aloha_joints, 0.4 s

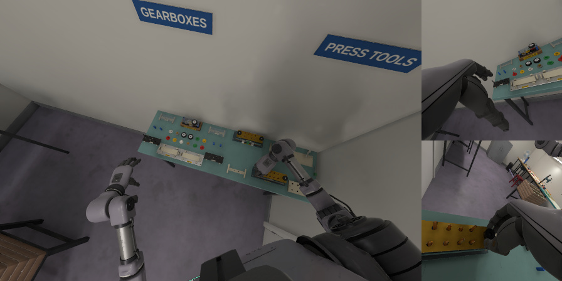R joints -15 30 101 64 -96 -108, 241 -345 86, 0 0 -100, -41 91 0, 21, tips 15 29 124, 22 65 125, 5 64 125, -11 40 64, -27 38 57. L joints -14 14 123 22 -59 -7, 436 276 232, 21 -9 -97, -94 24 -23, 96, tips 15 12 123, 26 -105 124, 5 -106 125, -16 -106 122, -40 -102 103. Torso joints 646. Base. Camera 213 -19 933, 34 -12 -93, -35 -94 0
[-0.246, 0.248, 2.150, 0.384, -1.021, -0.116, 1.00, 0.015, 0.012, 0.123, 0.026, -0.105, 0.124, 0.005, -0.106, 0.125, -0.016, -0.106, 0.122, -0.040, -0.102, 0.103, -0.268, 0.532, 1.766, 1.124, -1.681, -1.893, 0.22, 0.015, 0.029, 0.124, 0.022, 0.065, 0.125, 0.005, 0.064, 0.125, -0.011, 0.040, 0.064, -0.027, 0.038, 0.057, 0.646, 0.000, 0.000, 0.000]

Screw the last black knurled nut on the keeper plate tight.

[-0.247, 0.248, 2.150, 0.383, -1.021, -0.116, 1.00, 0.015, 0.012, 0.123, 0.026, -0.105, 0.124, 0.005, -0.106, 0.125, -0.016, -0.106, 0.122, -0.040, -0.102, 0.103, -0.592, 0.691, 1.932, 1.195, -0.893, -1.119, 0.05, 0.017, 0.045, 0.118, 0.021, 0.056, 0.122, 0.005, 0.056, 0.122, -0.011, 0.040, 0.059, -0.027, 0.038, 0.055, 0.645, 0.000, 0.000, 0.000]
